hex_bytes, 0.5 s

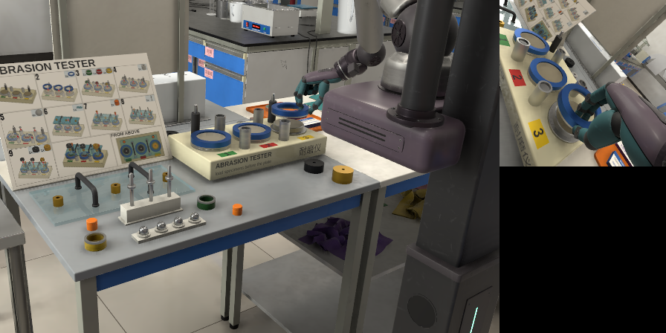R 187 450 1534, -24 97 6, -94 -24 24, 9, tips 15 33 124, 23 57 125, 7 57 125, -10 42 56, -22 42 51. Base. Camera 584, 2 39 92, 100 -6 0

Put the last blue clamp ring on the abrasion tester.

7F07E18777FB7EF865FFF800800800800800800800800800800800800800800800800800800
